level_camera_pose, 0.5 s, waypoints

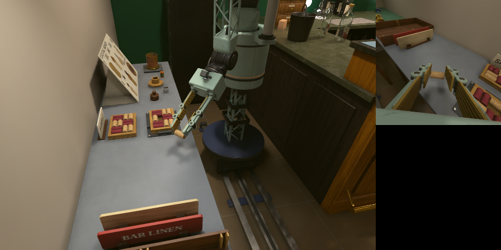R -28 519 722, -52 55 -65, -77 2 64, 45. Base. Camera 625, -1 58 81, 100 1 0
R493630431448555435423502564045 B500500500

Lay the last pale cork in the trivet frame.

R473631467419554476472500596039
